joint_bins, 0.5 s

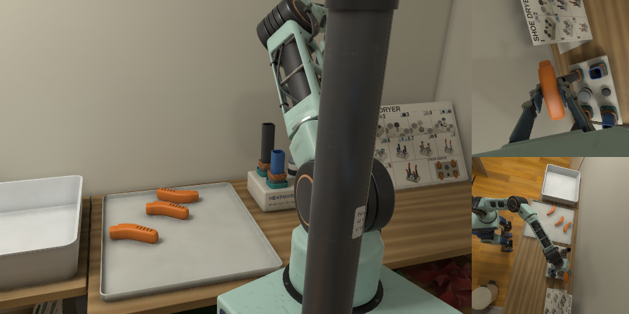R joints 18 52 -59 61 59 54 40, 580 -547 340, 42 -41 -81, -79 26 -55, 35. Torso joints 419. Base. Camera -317 415 608, 77 -52 -35, -56 -83 1

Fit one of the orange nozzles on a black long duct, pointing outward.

137 127 133 125 146 133 183 0 128 128 128 128
